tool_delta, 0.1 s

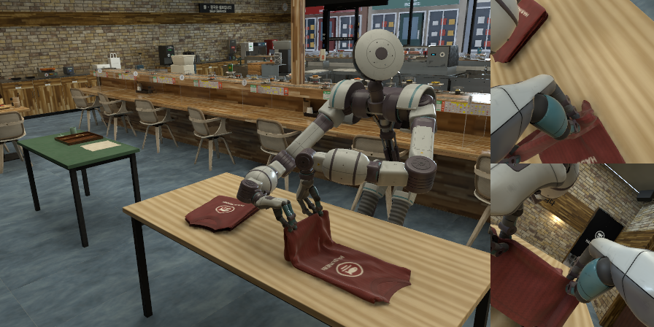R 159 763 1528, 43 79 -44, 55 -61 -57, 0, tips 22 47 153, 29 68 156, 5 64 154. L 286 765 1654, 42 79 -43, 54 -61 -58, 0, tips 22 -41 154, 31 -62 155, 7 -62 155. Base. Camera 909, -1 30 95, 100 4 0

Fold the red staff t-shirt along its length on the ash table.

R500508508494500500500t504535484i499472487m501489494 L500508507494500500499t505458482i497526487m500512493 B500500500
